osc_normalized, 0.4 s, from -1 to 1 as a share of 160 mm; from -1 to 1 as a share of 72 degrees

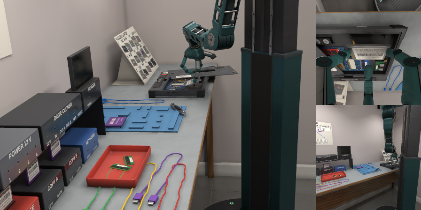R -28 -421 85, 17 -17 -97, 96 26 12, 62, tips 0 -56 153, 50 29 153, 3 -2 125. Base. Camera 1215 1138 602, -53 -79 -31, -82 57 -6

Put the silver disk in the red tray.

[0.000, 0.002, 0.216, 0.000, 0.000, 0.000, 0.35, 0.000, 0.027, -0.015, -0.025, -0.019, -0.019, 0.005, -0.003, -0.006, 0.000, 0.000, 0.000]
